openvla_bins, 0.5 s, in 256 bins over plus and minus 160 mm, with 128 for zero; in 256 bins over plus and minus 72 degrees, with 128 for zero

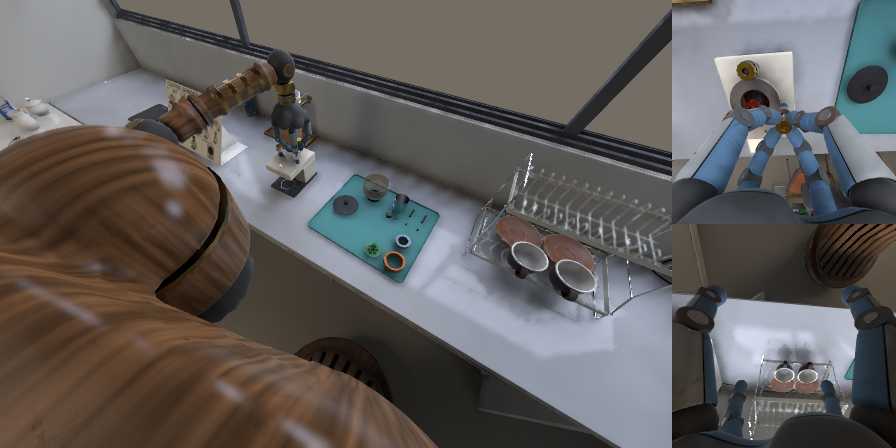R 574 260 248, 0 57 82, -30 -78 55, 195, tips 0 -110 179, 109 0 179, 0 109 179, -109 0 179. L -164 -309 901, 0 57 82, 99 -13 9, 19, tips 0 19 179, 19 1 179, 0 -19 179, -19 0 179. Base. Camera 1655, 0 -57 -82

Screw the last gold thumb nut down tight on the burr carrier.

128 128 128 128 128 128 255 128 128 128 128 128 128 128 128 128 128 128 128 129 131 133 129 120 116 5 128 128 128 128 128 128 128 128 128 128 128 128 128 128 128
